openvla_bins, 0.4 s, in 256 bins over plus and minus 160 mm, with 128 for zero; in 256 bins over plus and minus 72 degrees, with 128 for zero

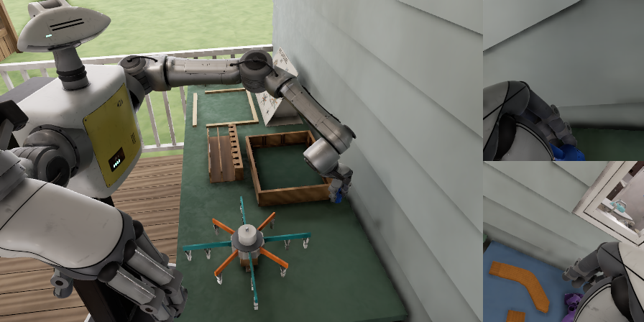R -128 133 342, 4 80 60, 98 7 -16, 104, tips 9 -10 133, 25 112 135, 7 113 135, -11 113 131. L 313 111 1067, 4 81 59, -71 44 -55, 22, tips 15 -28 134, 25 -65 136, 6 -67 135, -11 -60 131. Base. Camera 852, -4 -80 -59

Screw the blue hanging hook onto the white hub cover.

128 128 128 128 128 128 255 128 128 128 128 128 128 128 128 128 128 128 128 117 101 101 126 86 97 18 128 128 128 128 128 128 128 128 128 128 128 128 128 128 128
